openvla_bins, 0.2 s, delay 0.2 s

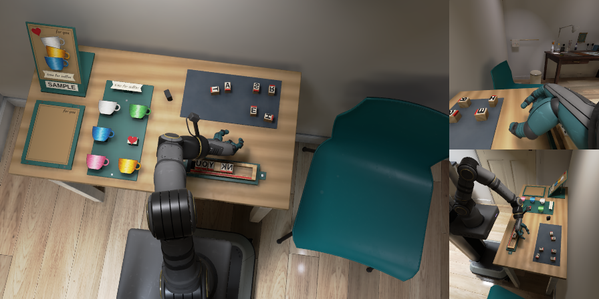R 24 -37 1239, 36 -41 84, 85 51 -12, 20, tips 13 17 104, 13 62 105, 5 36 62. Base. Camera 2068, 1 -25 -97

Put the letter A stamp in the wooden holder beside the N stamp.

130 119 130 130 121 100 63 128 128 128 128 128 128 128 128 128 128 128 128
